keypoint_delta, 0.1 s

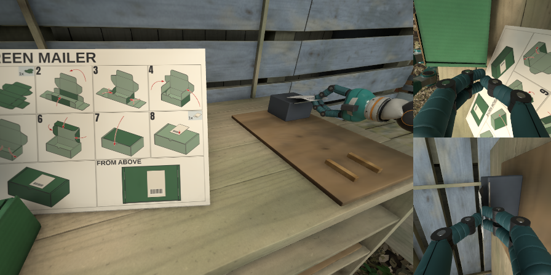R 373 171 545, -33 14 93, 5 99 -13, 0, tips 0 -7 145, 12 5 146, -12 6 146. L -287 106 149, -3 100 9, -36 -9 93, 0, tips 0 5 145, 12 -3 146, -12 -5 146. Base. Head -20 30. Camera 1060, 0 50 87, 100 0 0

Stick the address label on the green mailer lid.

R508474474498502500498502500t500512494i500491496m500492496 L500501500t500498499i500502499m500501500 B500500500
